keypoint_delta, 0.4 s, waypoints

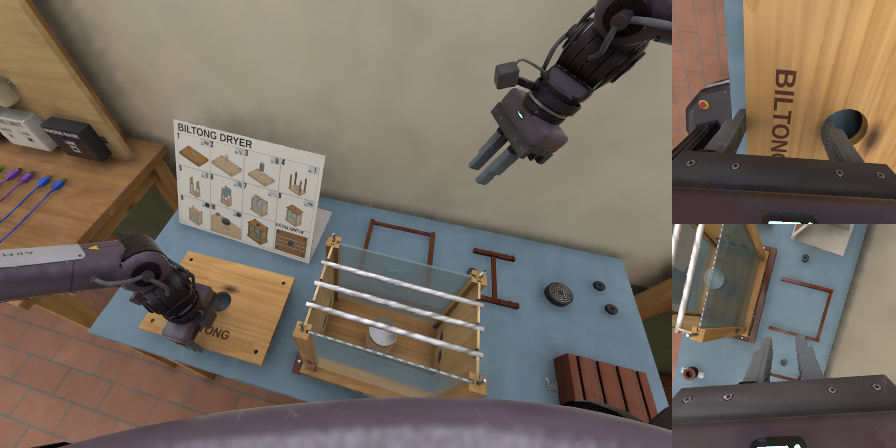R 252 372 383, -35 94 -3, -7 0 100, 26. L -291 696 209, 0 100 -1, 26 1 97, 80. Base. Head -4 54. Camera 744, 0 81 58, 100 0 0

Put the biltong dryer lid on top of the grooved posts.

R500500499501500501501499501 L533342521497498494501500513 B500500500
